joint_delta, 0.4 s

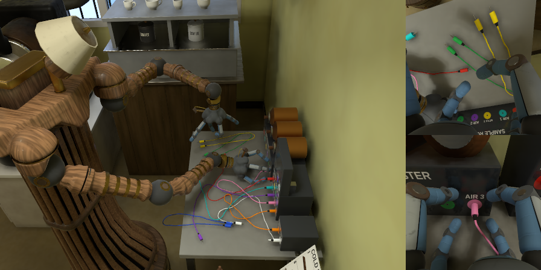R joints -24 58 -84 52 -19 -59 -127, 789 412 51, 92 28 -28, 2 -74 -68, 79, tips 0 -50 177, 46 1 177, 4 48 177, -48 -3 178. L joints 94 83 -94 122 81 -90 -15, 479 530 138, 1 0 -100, -72 69 0, 22, tips 0 21 163, 146 0 157, 0 -21 163, -146 0 157. Torso joints 352. Base. Camera 921 -842 1328, -27 72 -64, 95 32 -5

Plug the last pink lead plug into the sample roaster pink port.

R542480486604491432477427t500537484i451499473m496450474r550503473 L501501501503501499501499t500500500i501500499m500501500r501500500 B500500500
